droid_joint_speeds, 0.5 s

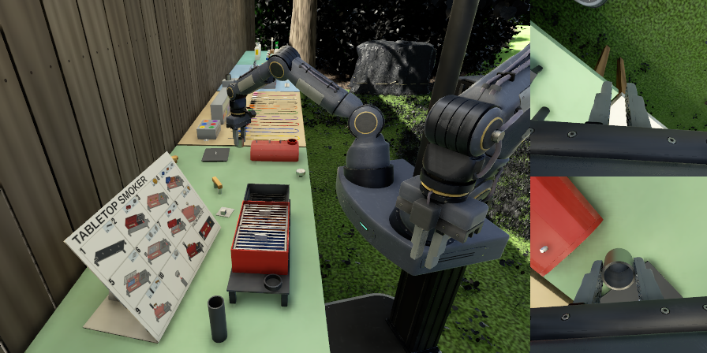R joints 30 49 -41 60 21 62 -11, 414 -643 99, 0 0 -100, 78 62 0, 35. L joints 17 -12 -7 114 -21 71 2, 272 386 298, 0 0 -100, -34 94 0, 16. Torso joints 574. Base. Camera 618 729 675, -20 -85 -48, -97 23 -1

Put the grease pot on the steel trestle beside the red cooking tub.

[-0.70, -0.47, -0.14, 0.73, -0.29, -0.17, -0.07, 0.77, 0.00, 0.00, 0.00, 0.00, 0.00, 0.00, 0.00, 0.86, 0.000, 0.000, 0.000, 0.000]
